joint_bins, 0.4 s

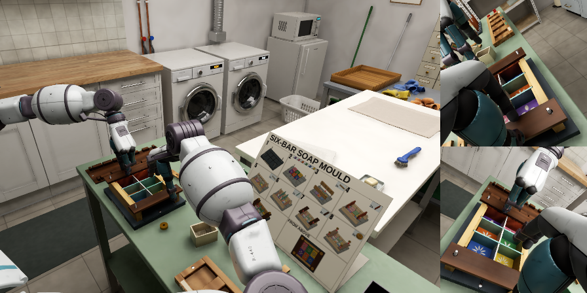R joints 129 55 -74 118 102 -68 -4, 645 -99 134, 0 0 -100, 37 93 0, 119, tips 22 -14 152, 34 130 154, 9 128 154. L joints 133 50 -86 104 125 -73 -51, 666 113 90, -2 0 -100, 23 97 -1, 5, tips 21 -40 153, 24 -77 155, 9 -55 79. Torso joints 259. Base. Camera 116 -647 728, 72 46 -52, 56 -83 4

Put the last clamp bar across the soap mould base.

127 120 126 119 119 129 136 231 128 135 129 128 121 128 128 118 128 128 128 128 128 128 128 128 0 128 137 130 127 119 130 128 129 135 128 128 128 128
